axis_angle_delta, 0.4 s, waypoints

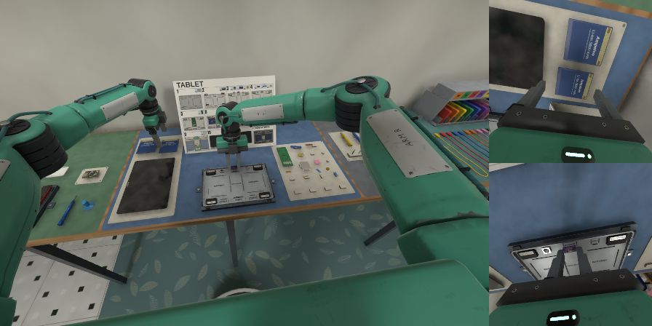R 613 -38 32, -26 -1 -96, 0 -100 1, 25. L 796 258 64, -1 0 -100, 100 -1 -1, 98. Base. Camera 133 -11 573, 67 -10 -74, -14 -99 0

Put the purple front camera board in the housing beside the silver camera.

right position: 0.2 -0.2 0.0; rotation: 0.42 -0.90 -0.10 0.1; gripper: 2.3
left position: 0.0 -0.1 0.0; rotation: -0.33 -0.10 0.94 0.4
base: 0.1 0.0 0.0
